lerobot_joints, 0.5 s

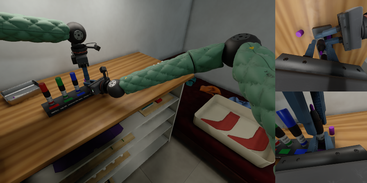R joints 100 18 -113 110 -15 -33 -65, 747 265 57, 53 83 -17, 84 -54 0, 20. L joints 124 47 -123 108 109 -77 165, 746 262 102, 0 0 -100, -92 -39 0, 34. Torso joints 444. Base. Camera 149 2 438, 80 -1 -59, -1 -100 0
{"right_j1.pos": 99.5, "right_j2.pos": 17.6, "right_j3.pos": -113.1, "right_j4.pos": 109.7, "right_j5.pos": -14.5, "right_j6.pos": -33.3, "right_j7.pos": -64.7, "right_grip.pos": 19, "left_j1.pos": 124.2, "left_j2.pos": 47.5, "left_j3.pos": -123.3, "left_j4.pos": 107.7, "left_j5.pos": 109.2, "left_j6.pos": -77.4, "left_j7.pos": 164.5, "left_grip.pos": 31, "t1.pos": 443.7, "forward.pos": 0.0, "left.pos": 0.0, "turn_left.pos": 0.0}

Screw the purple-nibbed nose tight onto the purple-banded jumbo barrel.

{"right_j1.pos": 99.6, "right_j2.pos": 17.6, "right_j3.pos": -113.2, "right_j4.pos": 109.7, "right_j5.pos": -14.4, "right_j6.pos": -33.3, "right_j7.pos": -64.7, "right_grip.pos": 0, "left_j1.pos": 122.2, "left_j2.pos": 48.4, "left_j3.pos": -120.3, "left_j4.pos": 107.9, "left_j5.pos": 107.7, "left_j6.pos": -78.9, "left_j7.pos": 127.8, "left_grip.pos": 0, "t1.pos": 442.5, "forward.pos": 0.0, "left.pos": 0.0, "turn_left.pos": 0.0}
